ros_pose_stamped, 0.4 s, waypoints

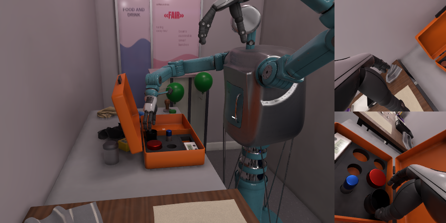R 542 9 910, 0 0 -100, 38 92 0, 63, tips 15 8 125, 21 85 126, 4 86 125. L 372 428 1315, 0 0 -100, -100 0 0, 96, tips 15 12 123, 21 -106 124, 4 -106 125. Base. Camera 626 1099 1340, -14 -94 -31, -99 15 0
right_pose: {position: {x: 0.5417, y: 0.0091, z: 0.9098}, orientation: {x: -0.196, y: -0.981, z: 0.000, w: 0.001}}
right_gripper: {position: 0.0629}
right_thumb: {thumb_x: 0.0149, thumb_y: 0.0076, thumb_z: 0.1247}
right_index: {index_x: 0.0213, index_y: 0.0854, index_z: 0.1256}
right_middle: {middle_x: 0.0041, middle_y: 0.0856, middle_z: 0.1252}
left_pose: {position: {x: 0.3724, y: 0.4282, z: 1.3150}, orientation: {x: 0.707, y: -0.707, z: -0.001, w: 0.001}}
left_gripper: {position: 0.0960}
left_thumb: {thumb_x: 0.0151, thumb_y: 0.0119, thumb_z: 0.1231}
left_index: {index_x: 0.0212, index_y: -0.1056, index_z: 0.1243}
left_middle: {middle_x: 0.0041, middle_y: -0.1062, middle_z: 0.1253}
base: {forward: 0.0000, left: 0.0000, turn_left: 0.000}

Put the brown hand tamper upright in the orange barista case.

right_pose: {position: {x: 0.5230, y: -0.0620, z: 0.9436}, orientation: {x: -0.246, y: -0.969, z: 0.000, w: 0.000}}
right_gripper: {position: 0.0633}
right_thumb: {thumb_x: 0.0150, thumb_y: 0.0076, thumb_z: 0.1248}
right_index: {index_x: 0.0213, index_y: 0.0864, index_z: 0.1256}
right_middle: {middle_x: 0.0042, middle_y: 0.0858, middle_z: 0.1253}
base: {forward: 0.0000, left: -0.0001, turn_left: 0.000}
